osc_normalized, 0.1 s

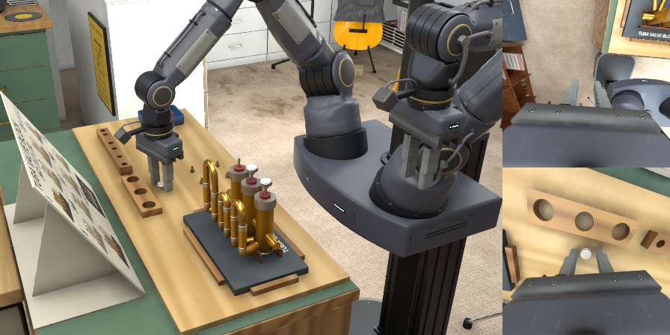R 513 -162 888, 0 0 -100, 34 -94 0, 36. L 267 377 1124, -1 0 -100, 0 -100 0, 29. Base. Camera 856 996 1583, -39 -79 -48, -90 44 1

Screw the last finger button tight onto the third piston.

[0.000, 0.000, 0.000, 0.000, 0.000, 0.000, 0.70, 0.000, 0.000, 0.000, 0.000, 0.000, 0.000, 0.47, 0.000, 0.000, 0.000]
